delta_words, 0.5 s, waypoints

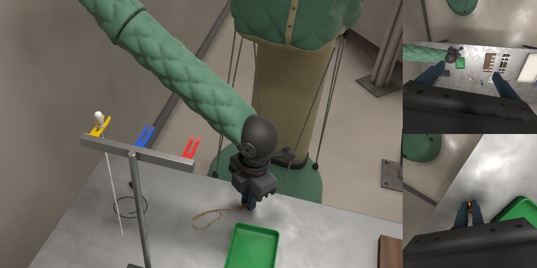R 115 822 647, 0 100 0, 55 0 -84, 10. L 261 286 683, 0 100 0, 89 0 -45, 110. Camera 834, 0 68 73, 100 -1 0

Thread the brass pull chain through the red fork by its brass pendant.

R right 1 up 37 near 3 tipaway 1 cw 12 tipright 2 close 10 L right 0 tipaway 0
